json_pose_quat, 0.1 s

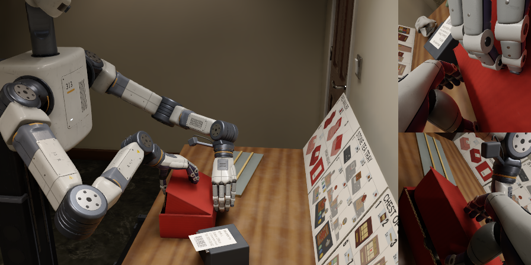R 425 29 127, 13 14 -98, 72 67 19, 79, tips 17 -1 124, 20 95 125, 4 93 125, -12 92 122, -27 91 109. L 550 44 69, 1 0 -100, -9 100 0, 76, tips 15 -1 124, 20 -91 125, 4 -92 125, -13 -93 122, -28 -94 107. Base. Camera 722 -1237 786, -17 92 -35, 99 17 -2
{"right": {"position": [0.425, 0.029, 0.127], "rotation": [0.033, 0.396, 0.913, 0.092], "gripper": 0.079, "thumb": [0.017, -0.001, 0.124], "index": [0.020, 0.095, 0.125], "middle": [0.004, 0.093, 0.125], "ring": [-0.012, 0.092, 0.122], "little": [-0.027, 0.091, 0.109]}, "left": {"position": [0.550, 0.044, 0.069], "rotation": [0.003, -0.045, 0.999, 0.000], "gripper": 0.076, "thumb": [0.015, -0.001, 0.124], "index": [0.020, -0.091, 0.125], "middle": [0.004, -0.092, 0.125], "ring": [-0.013, -0.093, 0.122], "little": [-0.028, -0.094, 0.107]}, "base": [0.000, 0.000, 0.000]}

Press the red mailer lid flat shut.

{"right": {"position": [0.417, 0.028, 0.109], "rotation": [0.017, 0.433, 0.900, 0.050], "gripper": 0.064, "thumb": [0.013, 0.006, 0.125], "index": [0.021, 0.091, 0.125], "little": [-0.028, 0.094, 0.107]}, "left": {"position": [0.550, 0.044, 0.068], "rotation": [0.003, -0.044, 0.999, 0.000], "index": [0.022, -0.092, 0.125], "little": [-0.028, -0.095, 0.107]}}
